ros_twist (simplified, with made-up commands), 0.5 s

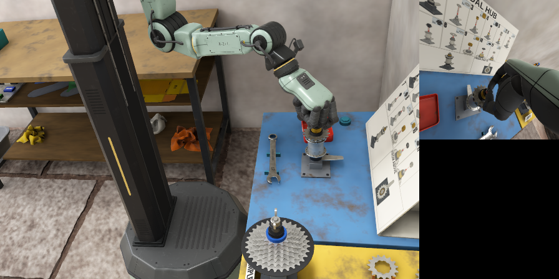R 543 -264 964, 4 -3 -100, 76 -65 5, 2, tips 20 40 128, 24 69 131, 8 54 76, -13 51 67. Base. Camera 490 -1179 1679, -20 76 -62, 98 14 -14

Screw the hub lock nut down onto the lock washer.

twist: {linear: {x: -0.005, y: 0.003, z: 0.000}, angular: {x: 0.01, y: 0.01, z: -1.16}}
gripper: {position: 0.000}
thumb: {thumb_x: 0.003, thumb_y: 0.001, thumb_z: -0.001}
index: {index_x: 0.000, index_y: 0.000, index_z: 0.000}
middle: {middle_x: 0.000, middle_y: 0.000, middle_z: 0.000}
ring: {ring_x: 0.000, ring_y: 0.002, ring_z: 0.000}
cmd_vel: {linear: {x: 0.000, y: 0.000}, angular: {z: 0.000}}
